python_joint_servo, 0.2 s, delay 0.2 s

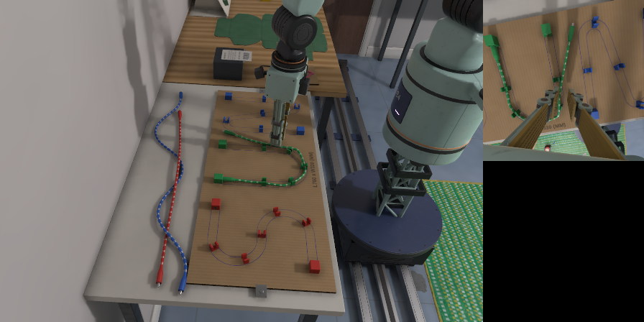R joints -25 42 127 0 11 43, 575 249 46, 0 0 -100, -31 -95 0, 23. Torso joints 162. Camera 677 1102 757, 0 -72 -70, -100 -4 4
arm.servo_j([-0.428, 0.727, 2.225, 0.000, 0.186, 0.745])
arm.gripper.move(0.023)
torso.move(0.162)

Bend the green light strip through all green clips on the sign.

arm.servo_j([-0.458, 0.712, 2.255, -0.003, 0.170, 0.096])
arm.gripper.move(0.025)
